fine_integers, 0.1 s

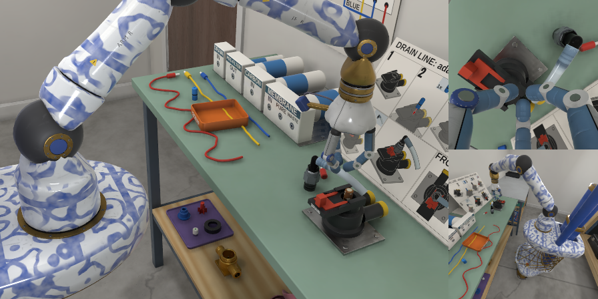R 562 -171 124, 0 1 -100, 97 25 0, 10, tips 0 -15 144, 11 6 143, -10 6 143. Base. Camera -20 -788 674, 39 74 -54, 89 -45 3
56242,-17086,12420,-19194,-24791,-100,978,0,-1507,14361,1070,619,14286,-978,553,14282,0,0,0

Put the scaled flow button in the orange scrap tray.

55999,-19336,12295,-21022,-23349,-7,1965,0,-2007,14661,1770,1019,14686,-1778,953,14682,9,15,0
